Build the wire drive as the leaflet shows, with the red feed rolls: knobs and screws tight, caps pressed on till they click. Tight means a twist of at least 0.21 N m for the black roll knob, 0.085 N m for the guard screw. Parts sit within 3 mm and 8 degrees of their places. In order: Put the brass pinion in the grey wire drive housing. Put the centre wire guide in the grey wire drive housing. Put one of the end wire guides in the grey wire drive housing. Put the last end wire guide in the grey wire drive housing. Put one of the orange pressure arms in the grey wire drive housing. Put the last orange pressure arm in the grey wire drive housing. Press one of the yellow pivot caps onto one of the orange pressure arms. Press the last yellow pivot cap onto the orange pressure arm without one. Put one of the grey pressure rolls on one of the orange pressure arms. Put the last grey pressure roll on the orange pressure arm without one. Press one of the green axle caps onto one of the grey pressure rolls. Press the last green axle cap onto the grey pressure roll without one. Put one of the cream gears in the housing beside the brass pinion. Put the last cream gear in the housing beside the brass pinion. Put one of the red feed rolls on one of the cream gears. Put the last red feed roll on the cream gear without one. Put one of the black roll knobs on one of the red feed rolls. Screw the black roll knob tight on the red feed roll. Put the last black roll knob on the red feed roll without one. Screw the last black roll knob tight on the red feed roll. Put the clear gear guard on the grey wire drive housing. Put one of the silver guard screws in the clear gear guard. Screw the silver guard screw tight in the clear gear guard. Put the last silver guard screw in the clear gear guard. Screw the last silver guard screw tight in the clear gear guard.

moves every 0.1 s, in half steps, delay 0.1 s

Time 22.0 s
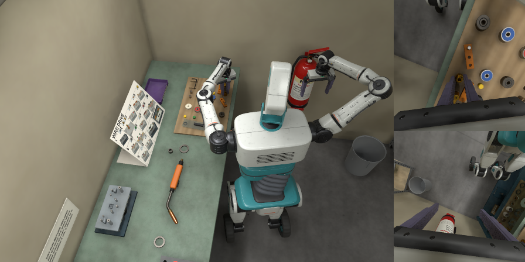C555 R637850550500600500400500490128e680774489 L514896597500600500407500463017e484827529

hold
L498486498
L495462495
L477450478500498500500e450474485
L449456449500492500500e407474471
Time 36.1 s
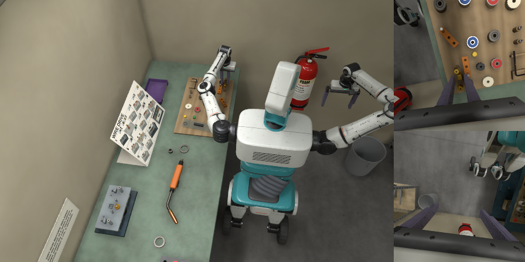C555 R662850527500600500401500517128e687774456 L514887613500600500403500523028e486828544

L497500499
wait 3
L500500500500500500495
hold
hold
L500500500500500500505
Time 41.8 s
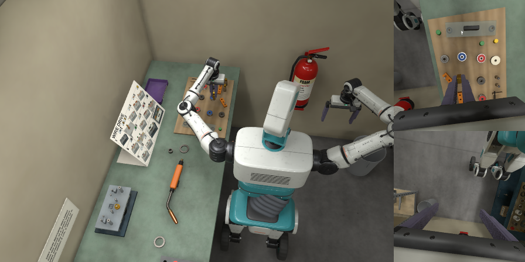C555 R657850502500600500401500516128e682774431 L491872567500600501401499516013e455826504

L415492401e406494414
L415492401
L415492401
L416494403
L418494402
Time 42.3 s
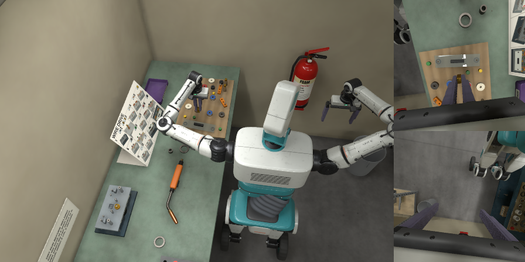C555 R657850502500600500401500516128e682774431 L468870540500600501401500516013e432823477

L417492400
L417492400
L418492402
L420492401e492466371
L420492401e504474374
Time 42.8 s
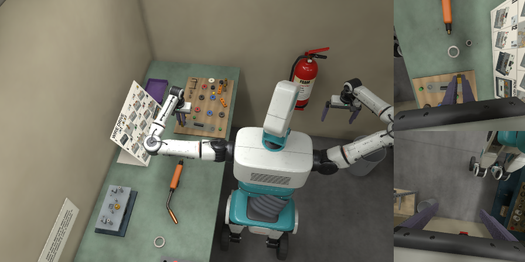C555 R657850502500600500401500516128e682774431 L445868512500600500401500516013e424813441

L420492403e515478382
L420492401e524480389
L420492401e531488397
L422492402e535496406
L422492402e537496420
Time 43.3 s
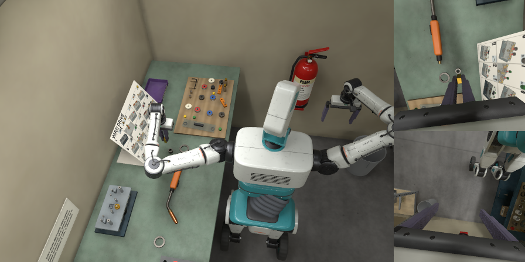C555 R657850502500600500401500516128e682774431 L421866482500600500401500516013e431809410

L421492400498498501500e539498428
L421492400e537502438
L421494400e532504451
L423494399
L423492399
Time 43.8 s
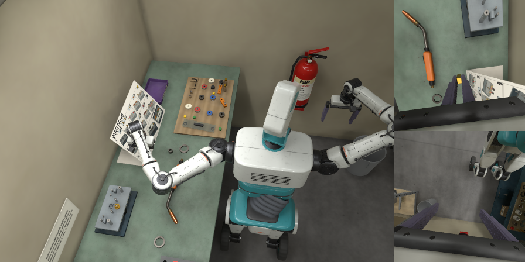C555 R657850502500600500401500516128e682774431 L401865456501600500401501516013e441810394

L423492399
L423492399
L423492399
L423492399
L423492399
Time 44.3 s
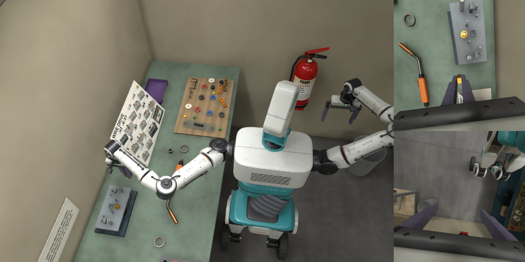C555 R657850502500600500401500516128e682774431 L380862428501600500401501516013e444809391

L424492401
L431496411
L435500420
L447526435
L463562455
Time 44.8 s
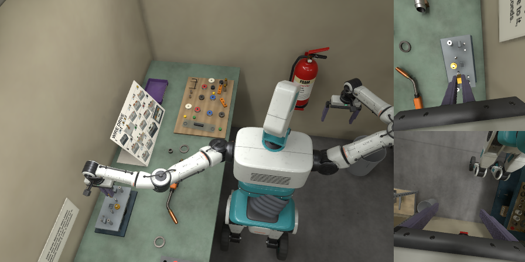C555 R657850502500600500401500516128e682774431 L363864403501600501401501515013e436809401

L478570477
L488552494
L496528502
L499510503
hold
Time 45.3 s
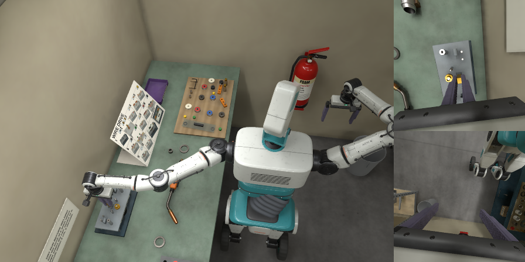C555 R657850502500600500401500516128e682774431 L360876400500600499401500516013e435815402

hold
hold
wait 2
L501498502
hold
hold
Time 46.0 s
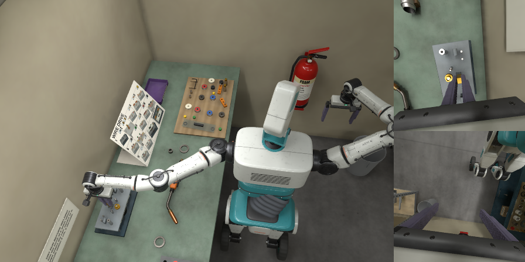C555 R657850502500600500401500516128e682774431 L360876401500600500401500516013e435815402

hold
L502502499
hold
L502506499
L502508499
L500512500
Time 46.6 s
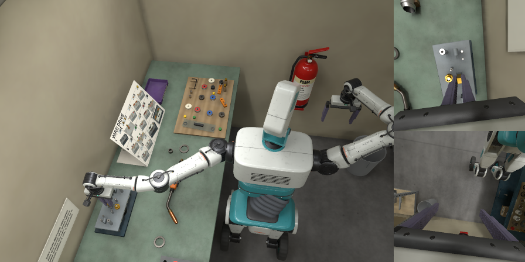C555 R657850502500600500401500516128e682774431 L360877400500600500401500516013e435816401

L500516500
hold
L500502500
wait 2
L500502500502500499515
L500502500502500499514
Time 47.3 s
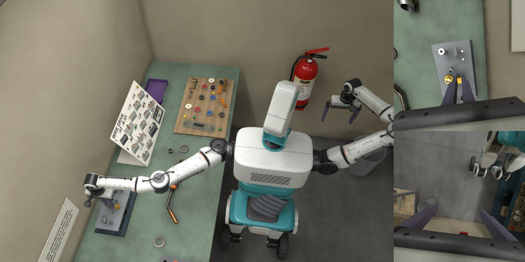C555 R657850502500600500401500516128e682774431 L360879400500600500401500516013e435817401

L500502500500500500500
hold
hold
hold
L500486500
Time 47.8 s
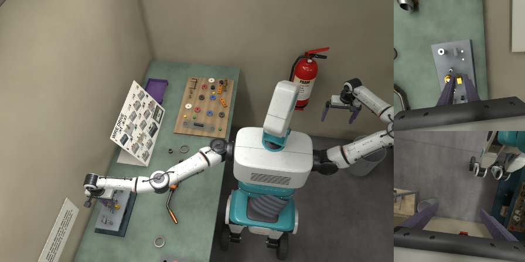C555 R657850502500600500401500516128e682774431 L360879400500600500401500516027e435817401

L500460500
L507440514
L517434541504498500500
L529450570508496498500e518480478
L541480596512494497500e522496472
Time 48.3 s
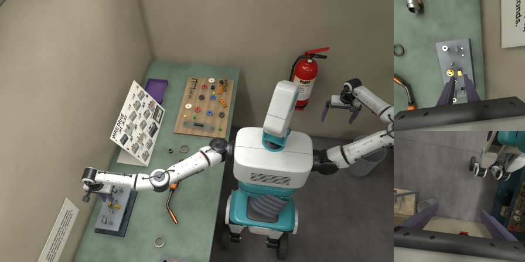C555 R657850502500600500401500516128e682774431 L363866407500600502401499514027e437811399

L549502612514494498500
L552508619514494498500
L551508622516494497500
L551508622516492497500
L554508623516492497500
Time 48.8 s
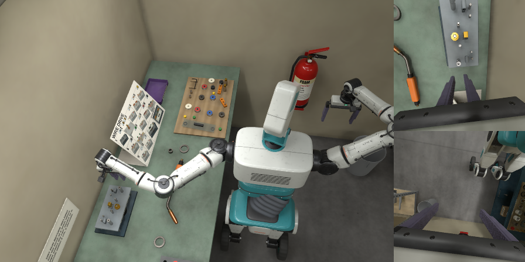C555 R657850502500600500401500516128e682774431 L378866441500599515400499507027e441816394

L556506622516494497500
L559506618516494497500
L560508617517494499500
L563508618517494499500
L563506618515492499500
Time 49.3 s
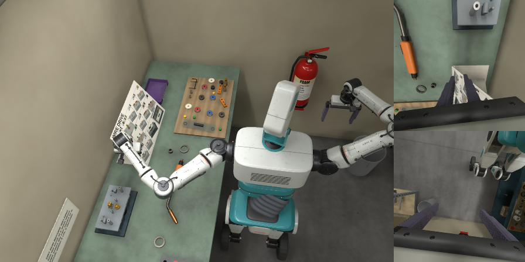C555 R657850502500600500401500516128e682774431 L392868471500596528400499502027e438821396

L562506617515492499500
L564506616517494499500
L564506616517494499500e479514534
L568506614518494500500e477514544
L570506610516494501500e476506547
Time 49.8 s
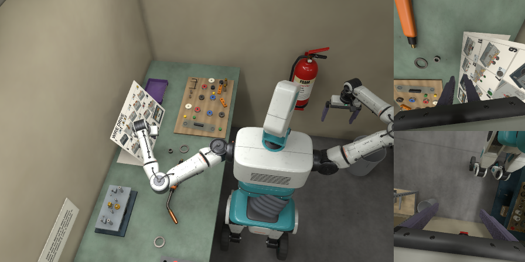C555 R657850502500600500401500516128e682773432 L410870503498591541400500494027e432824406

L575504606516494501500e476496551
L577506605516492501500e475496559
L575504606518492500500e476496567
L576504603516494501500e477494577
L576504603516494501500e481492586
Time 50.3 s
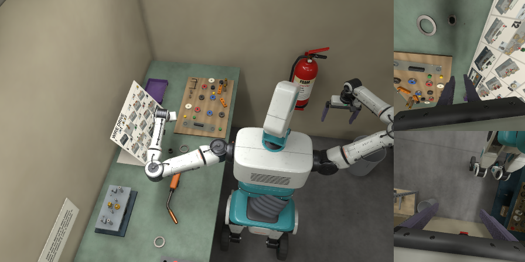C555 R657850502500600500401500516128e682774431 L431871533493584554401500487027e425822425

L580506602516494501500e487496597
L584504597517492503500
L587506594517492503500
L588504591517494503500
L588504591517492503500
